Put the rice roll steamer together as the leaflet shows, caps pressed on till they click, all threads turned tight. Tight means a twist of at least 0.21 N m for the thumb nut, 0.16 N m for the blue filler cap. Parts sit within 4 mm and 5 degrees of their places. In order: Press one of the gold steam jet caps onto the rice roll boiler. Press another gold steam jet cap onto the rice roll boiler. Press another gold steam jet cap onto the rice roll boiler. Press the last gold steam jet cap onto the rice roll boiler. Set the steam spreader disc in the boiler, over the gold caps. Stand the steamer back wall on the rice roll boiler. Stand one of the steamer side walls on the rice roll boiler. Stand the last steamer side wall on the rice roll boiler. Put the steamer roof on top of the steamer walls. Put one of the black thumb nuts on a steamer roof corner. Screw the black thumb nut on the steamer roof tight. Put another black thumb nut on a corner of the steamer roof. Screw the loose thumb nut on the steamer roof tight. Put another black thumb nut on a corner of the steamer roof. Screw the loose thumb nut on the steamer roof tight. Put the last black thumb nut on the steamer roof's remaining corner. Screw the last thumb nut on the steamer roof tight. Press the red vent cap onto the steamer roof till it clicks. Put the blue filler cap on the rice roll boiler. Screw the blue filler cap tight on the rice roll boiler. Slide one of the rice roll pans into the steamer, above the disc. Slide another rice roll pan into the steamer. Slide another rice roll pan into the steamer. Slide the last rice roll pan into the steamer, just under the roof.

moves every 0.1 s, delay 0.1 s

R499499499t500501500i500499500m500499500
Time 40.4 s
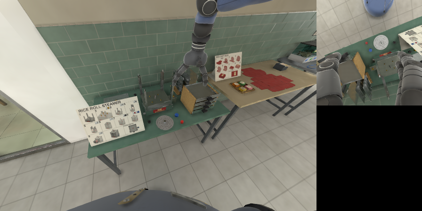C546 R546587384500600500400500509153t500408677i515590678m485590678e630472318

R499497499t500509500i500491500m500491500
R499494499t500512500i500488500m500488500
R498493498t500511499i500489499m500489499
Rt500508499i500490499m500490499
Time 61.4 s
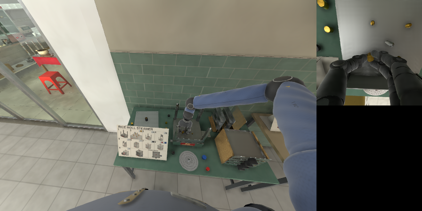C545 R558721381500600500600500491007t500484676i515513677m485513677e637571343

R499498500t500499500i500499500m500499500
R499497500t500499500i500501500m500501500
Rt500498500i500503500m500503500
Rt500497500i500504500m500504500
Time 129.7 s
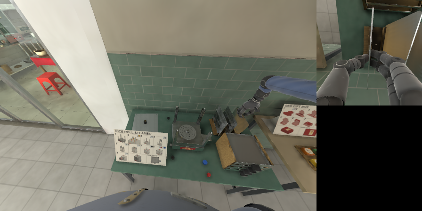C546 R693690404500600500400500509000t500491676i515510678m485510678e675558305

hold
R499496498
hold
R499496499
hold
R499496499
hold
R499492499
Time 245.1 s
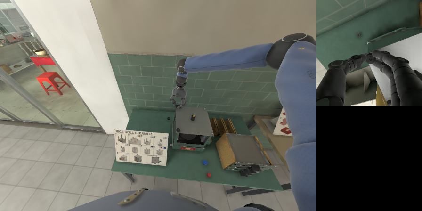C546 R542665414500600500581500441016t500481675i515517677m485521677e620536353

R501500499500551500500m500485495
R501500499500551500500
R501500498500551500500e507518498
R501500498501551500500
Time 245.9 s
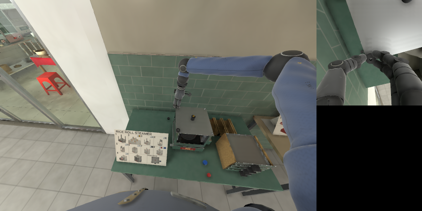C546 R543666413500600500448500414016t500481675i515517677m485521677e626549351

R499499497500550499500
R498499497500550500500i500490497e502512500
R498499497500549500500
R498499497500549500500
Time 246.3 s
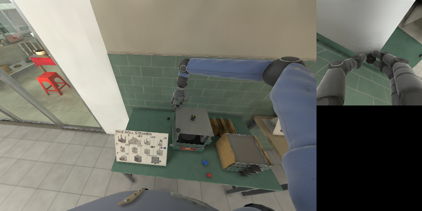C546 R544666412500600500404500471016t500481675i515517677m485521677e627554350

R498499498500549499500
R497499498500548499500
R497499498500547500500e499509501
R497499498500546500500e497496503
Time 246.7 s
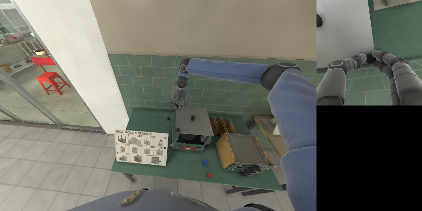C546 R543666412500600500408500540016t500481675i515517677m485521677e628559350

R497499499500546499500e495493503
R496499499500548500500
R496499499500548500500e497504502
R497499500500544500500e496489503
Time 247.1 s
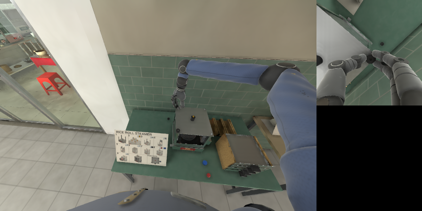C546 R543667411500600501454499589016t500481675i515517677m485521677e628560350

R497499500500534500500
R498499500499519500500e496484503
hold
hold
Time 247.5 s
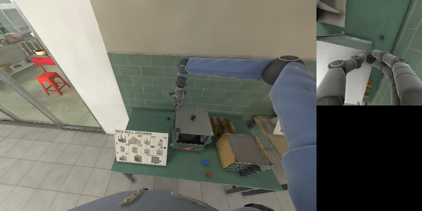C546 R542665412500600500493500600016t500481676i515517677m485521677e626553351

hold
R500498501500499500500t500514494i500494498m500490497e499494501
R500498502500498500500t500503499i500498500m500498500e498491501
R500498502500497500500t500499500i500501500m500501500e498494501
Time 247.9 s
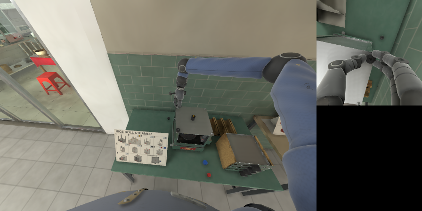C546 R542666412500600500493500600016t500480676i515517677m485521677e626551351

R500498501500493500500t500499499i500503500m500503500
R500498501500479500500t500498499i500505500m500504500
R500499500500463500500t500498499i500505500m500505500
R499498500500453500500i500504500m500502500e495486502
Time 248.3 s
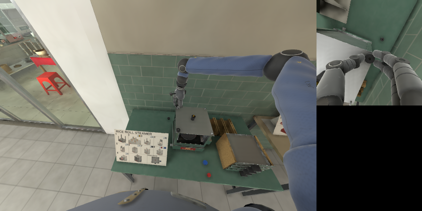C546 R542665412500600500472500596023t500476676i515520677m485524677e626548351

R499498498500450500500i500502500
R498497499500449500500m500499500
R499498499500449500500e494488502
R499499499501449500500
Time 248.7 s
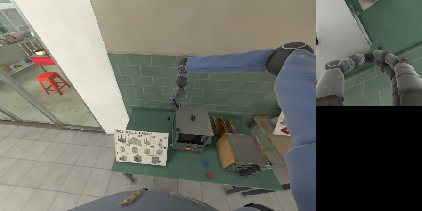C546 R542665412500600500415500553027t500475676i515522677m485525677e624542352

R499499499501449500500e495486501
R499499499500449500500
R499498499500449500500t500501500e492485502
R499499498500450500500
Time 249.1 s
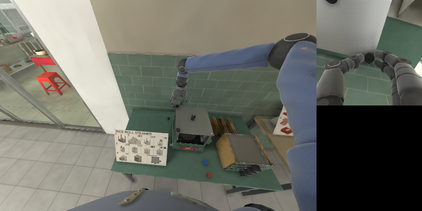C546 R542665412500600500402500481027t500474676i515522677m485525677e621535352

R499498499500449500500
R499498499500449500500e490485502
R498498499500448501500
R498498499500448500500e488483502
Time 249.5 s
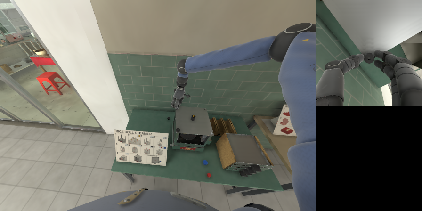C546 R542665412500600500441500419027t500474676i515522677m485525677e618528352

R499499498500449500500
R498498498500450500500t500502500
R498498498500449501500e488484501
R499499498500448501500
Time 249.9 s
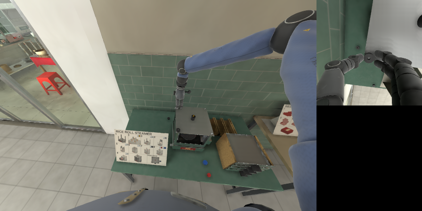C546 R542665412500600500512500401028t500474676i515522677m485525677e614521353

R499499498500448500500t500503499
R499499498500447500500t500503499e483483502
R499498499500446500500
R500498499500446500500t500503499
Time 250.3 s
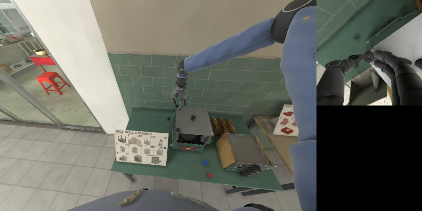C546 R542665412500600500577499437027t500474676i515522677m485525677e608513353

R500498498500446501500e482483500
R500499498500447501500
R500498498500446500500t500503499
R499498498500448500500
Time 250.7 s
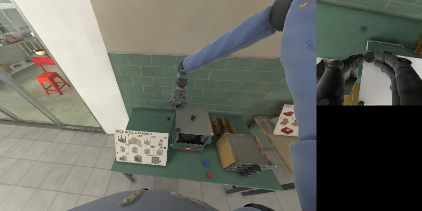C546 R543665412500600500599500510026t500475676i515522677m485525677e600504353

R499498499500455501500e500502501
R499499499500465501500t500502499e515515502
R501500500500481500500
R500499500501493500500
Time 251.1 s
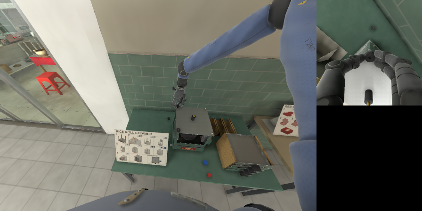C546 R543665412500600500577500564025t500477675i515523677m485525677e599503353

hold
hold
Rt500498501i500497501m500497501
Rt500497501
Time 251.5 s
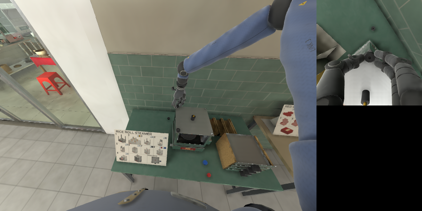C546 R543665412500600500575500566026t500476675i515523677m485525677e599503353

Ri500497501m500496501
Rt500498501i500501500m500495500
Ri500501500m500494500
Rm500494500
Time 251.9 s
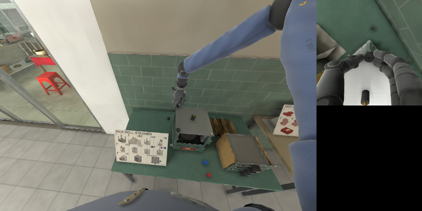C546 R543665412500600500575500566025t500473676i515521678m485520678e599503352

Rm500494500
Rt500502499i500499499m500498499
Rt500510497i500493498m500493497
Rt500517494i500487496m500487494
Rt500519493i500485495m500484493
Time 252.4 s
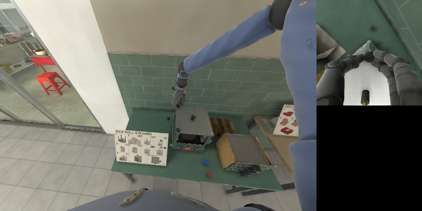C546 R543665412500600500575500566020t500476676i515520677m485516678e599503352

Rt500512496i500490497m500489496
R498498499500506500500t500512496i500489497m500489496e508512502
R498498499500522500500
R499498499500538500500t500513495i500488496m500487495
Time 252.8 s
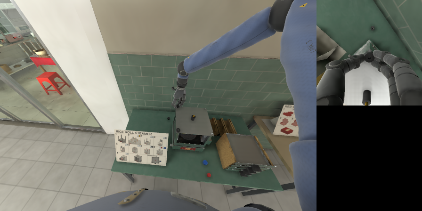C546 R543665412500600500580500561018t500477675i515519678m485515678e600504353

R499498499500548500500t500516494i500486495m500485494
R498498499500551499500t500518493i500485494m500484493
R498498499500551499500
R498498500500552500500
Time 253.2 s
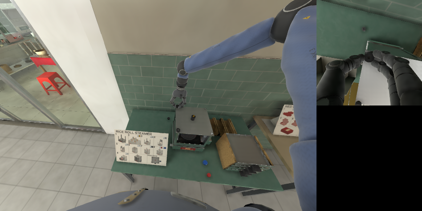C546 R542665412500600500600500496017t500477676i515519678m485515678e608512353

R499498500500552500500
R499498499500552500500e512520500
R499498499500552500500
R500498499500552499500
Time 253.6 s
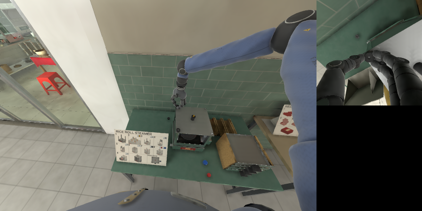C546 R542665412500600500570500428017t500477676i515518677m485514678e614521352

R500498499500551499500
R500498499500551500500e509521500
R500498499500552500500
R500498498500552500500e506517500
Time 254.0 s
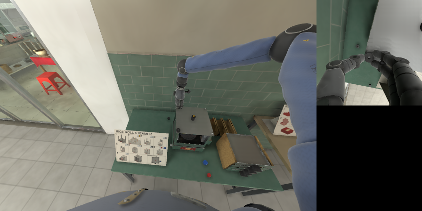C546 R542665412500600500502500400017t500477676i515518677m485514678e619529352

R500497498500551499500
R500497498499552499500
R500498498499552500500
R500498497500552500500e506517499
